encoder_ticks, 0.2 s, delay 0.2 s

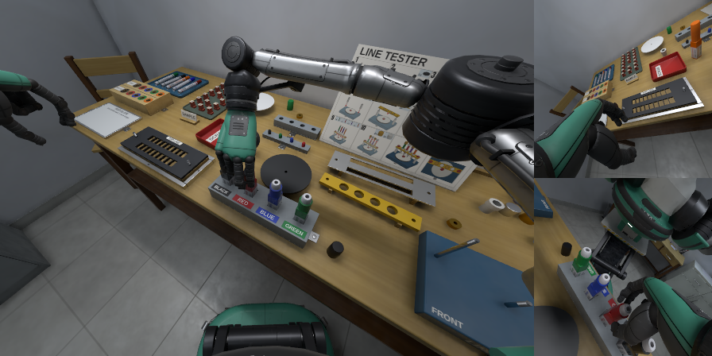R joints 104 11 -92 72 128 -101 -107, 432 29 114, -1 0 -100, -99 14 1, 35, tips 15 22 124, 24 71 125, 6 72 125, -10 40 66, -22 39 60. L joints 122 94 -93 109 92 -70 4, 485 425 206, 0 0 -100, -98 19 0, 47, tips 15 -16 124, 24 -77 125, 7 -78 126, -10 -40 66, -21 -39 60. Torso joints 188. Base. Camera 167 -2 428, 63 -2 -78, -3 -100 1
3229,2168,997,2873,3509,895,831,35,15,22,124,24,71,125,6,72,125,-10,40,66,-22,39,60,3434,3117,987,3283,3092,1254,2097,47,15,-16,124,24,-77,125,7,-78,126,-10,-40,66,-21,-39,60,188,0,0,2048

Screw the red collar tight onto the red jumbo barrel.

3229,2170,997,2872,3509,892,829,25,15,26,124,24,66,125,6,67,125,-10,40,65,-21,39,59,3434,3117,987,3283,3092,1254,2097,47,16,-16,124,24,-77,125,7,-78,126,-10,-40,66,-21,-39,60,188,0,0,2048
